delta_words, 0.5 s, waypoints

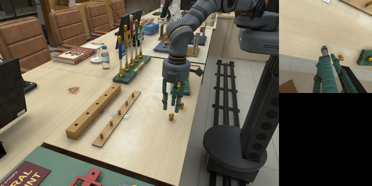R 136 462 663, 0 100 1, -63 -1 77, 40. Base. Camera 535, 0 52 86, 100 0 0

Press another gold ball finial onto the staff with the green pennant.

R right 2 down 14 tipaway 0
